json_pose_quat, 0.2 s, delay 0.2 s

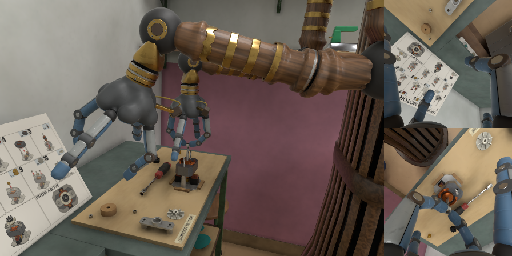R 455 -38 156, 0 0 -100, 100 -1 0, 10, tips 0 -14 162, 133 0 169, -1 15 163, -121 0 174. L 523 344 246, 41 10 -91, -91 0 -41, 105, tips 0 62 179, 146 0 158, 0 -63 179, -146 0 158. Base. Camera 200 815 471, 26 -93 -27, -96 -29 4
{"right": {"position": [0.455, -0.038, 0.156], "rotation": [0.002, -0.709, -0.705, 0.001], "gripper": 0.010, "thumb": [0.000, -0.014, 0.162], "index": [0.133, 0.000, 0.169], "middle": [-0.001, 0.015, 0.163], "ring": [-0.121, 0.000, 0.174]}, "left": {"position": [0.523, 0.344, 0.246], "rotation": [0.183, -0.698, 0.683, -0.115], "gripper": 0.105, "thumb": [0.000, 0.062, 0.179], "index": [0.146, 0.000, 0.158], "middle": [0.000, -0.063, 0.179], "ring": [-0.146, 0.000, 0.158]}, "base": [0.000, 0.000, 0.000]}

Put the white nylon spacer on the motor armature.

{"right": {"position": [0.455, -0.037, 0.151], "gripper": 0.000, "thumb": [0.000, -0.012, 0.161], "middle": [-0.001, 0.010, 0.160]}, "left": {"position": [0.524, 0.345, 0.246], "gripper": 0.106, "middle": [0.000, -0.062, 0.179], "ring": [-0.146, 0.000, 0.157]}}
